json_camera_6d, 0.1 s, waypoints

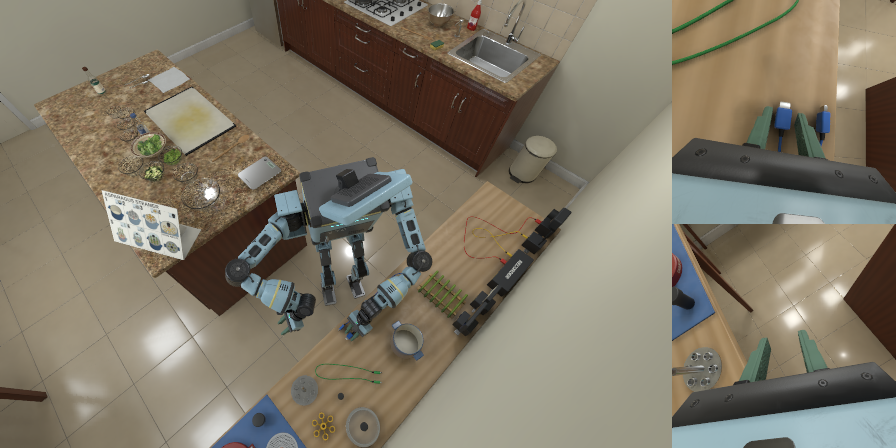R -239 461 1472, -57 62 54, -38 -78 49, 40. L 68 531 1581, -44 74 51, -62 -66 42, 33. Base. Camera 1643, -2 -52 -85
{"right": {"position": [-0.239, 0.461, 1.472], "rotation": [-0.730, -0.077, -0.679, -0.377, -0.783, 0.494], "gripper": 0.040}, "left": {"position": [0.068, 0.531, 1.581], "rotation": [-0.650, 0.134, -0.748, -0.621, -0.661, 0.421], "gripper": 0.033}, "base": [0.000, 0.000, 0.000]}

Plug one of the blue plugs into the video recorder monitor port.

{"right": {"position": [-0.239, 0.461, 1.472], "rotation": [-0.730, -0.077, -0.679, -0.377, -0.783, 0.494], "gripper": 0.040}, "left": {"position": [0.068, 0.531, 1.581], "rotation": [-0.650, 0.136, -0.747, -0.621, -0.661, 0.420], "gripper": 0.000}, "base": [0.000, 0.000, 0.000]}
